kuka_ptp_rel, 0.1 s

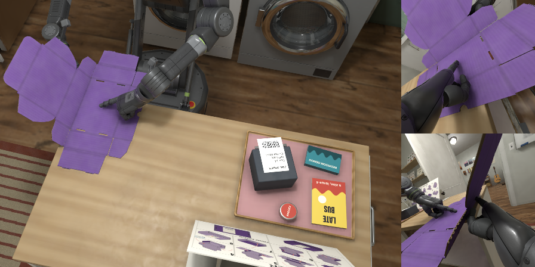R joints -7 19 -8 86 113 -33 -41, 419 -133 814, 24 88 -40, 95 -12 29, 0, tips 31 83 87, 27 143 97, 6 41 64, -9 38 58, -21 37 54. L joints 41 12 -40 63 59 -71 -56, 510 59 804, -1 8 -100, -19 98 8, 0, tips 31 -81 85, 27 -150 87, 5 -40 63, -10 -38 58, -22 -37 55. Torso joints 368. Base. Camera 1189 370 1988, -48 -5 -87, -19 98 5

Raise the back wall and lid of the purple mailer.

R: PTP_REL {A1 1.31, A2 4.18, A3 -4.11, A4 2.62, A5 -4.84, A6 3.42, A7 6.26}
R: SET_index({index_x 0.2, index_y 2.5, index_z -3.2})
L: PTP_REL {A1 -0.02, A2 0.06, A3 0.00, A4 0.23, A5 -0.02, A6 -0.09, A7 0.14}
L: SET_thumb({thumb_x -0.4, thumb_y 0.5, thumb_z -1.3})
L: SET_index({index_x 0.9, index_y 0.2, index_z -0.1})
